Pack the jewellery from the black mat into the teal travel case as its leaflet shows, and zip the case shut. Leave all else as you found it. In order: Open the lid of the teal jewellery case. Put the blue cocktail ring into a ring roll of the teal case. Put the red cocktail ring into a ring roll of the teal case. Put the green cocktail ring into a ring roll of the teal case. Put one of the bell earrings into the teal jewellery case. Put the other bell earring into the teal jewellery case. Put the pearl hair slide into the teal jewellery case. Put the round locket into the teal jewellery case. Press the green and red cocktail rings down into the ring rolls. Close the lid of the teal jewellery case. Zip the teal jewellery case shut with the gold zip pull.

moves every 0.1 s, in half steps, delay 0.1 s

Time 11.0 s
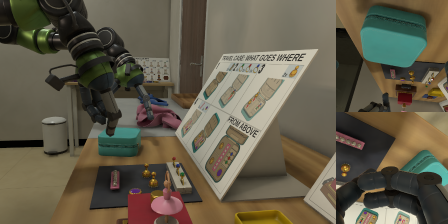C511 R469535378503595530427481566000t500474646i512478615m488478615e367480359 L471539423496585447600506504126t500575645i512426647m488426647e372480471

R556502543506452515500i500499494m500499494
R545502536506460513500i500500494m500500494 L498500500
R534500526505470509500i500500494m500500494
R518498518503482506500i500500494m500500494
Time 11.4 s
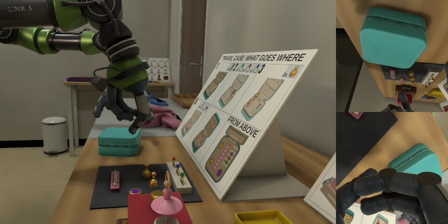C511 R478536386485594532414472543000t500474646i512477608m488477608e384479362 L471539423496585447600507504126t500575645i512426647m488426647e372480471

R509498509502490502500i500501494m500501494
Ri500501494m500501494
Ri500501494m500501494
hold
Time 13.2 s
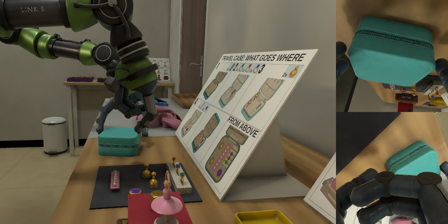C511 R480536387482593532412470537000t500474646i512478597m488478597e389478363 L471550420496585447600507504108t500563647i512437648m488437648e375480471

hold
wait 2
R497500508 L498498500t500492500i500508500m500508500
R499504520 Lt500489500i500512500m500512500
R501510538 Lt500489500
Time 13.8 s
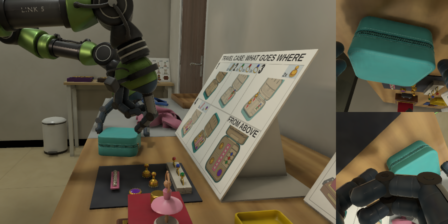C511 R480536387482593532412470537000t500474646i512478597m488478597e389478363 L471550420496585447600507504111t500565646i512437647m488437647e375480471

R503514554 Lt500496500i500499500m500499500
R503516568 Lt500494501i500504501m500505501
R502518576500502500500 Lt500482501i500513501m500514501
R502518578 Lt500472499i500524500m500525500
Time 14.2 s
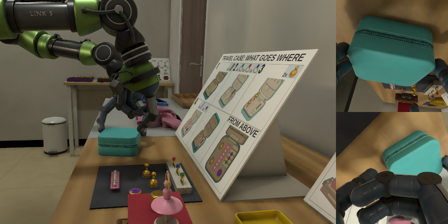C511 R481539397482593532412470537000t500474646i512478597m488478597e392477365 L471549420496585447600507504095t500556646i512444647m488443647e375480471

R504516572
R501512556 Lt500471497i500525499m500525499
R501508538 Lm500525499
R499504520 Lt500472498
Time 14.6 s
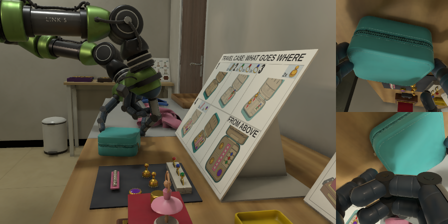C511 R482542409482593532412470538000t500474646i512478597m488478597e396476369 L471549420496585447600507504091t500554646i512445647m488445647e375480471

R499502508
hold
hold
R498498500
hold
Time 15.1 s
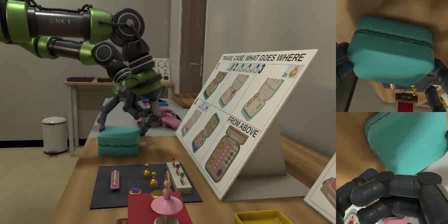C511 R482542411482593532412470538000t500474646i512478597m488478597e396476369 L471549420496585447600507504091t500554645i512445647m488445647e375480471

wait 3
R496498499
hold
hold
R498498500
hold
hold
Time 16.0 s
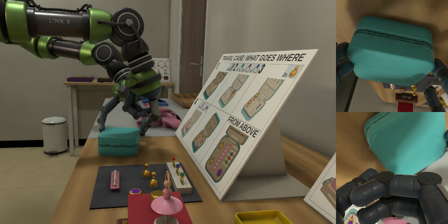C511 R482542411482593532412470538000t500474646i512478597m488478597e396476369 L471549420496585447600507504091t500554645i512445647m488445647e375480471

R496508501
R494520501
R490534501
R486544502
R484540498498502500500
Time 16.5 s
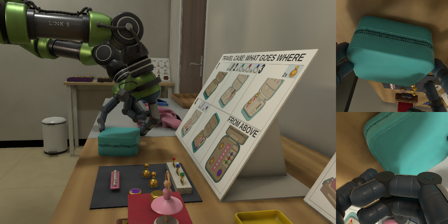C511 R481545411482593532412470538000t500474646i512478597m488478597e396476369 L471549420496585447600507504091t500554645i512445647m488446647e375480471

R483532492496508501500
R486518484492518501500
R489508477488530504500
R492504473486540504500
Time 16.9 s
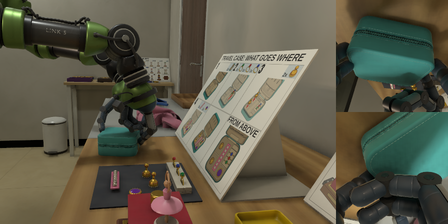C511 R479551410483594531415471544000t500474646i512478597m488478597e394476369 L471550420496585447600507503091t500554645i512445647m488445647e375480471

R493502475484546504500
R491502479486550504500t500503499 L500498502500500498500
R490500483486552504500t500504499
R486500488488556504500
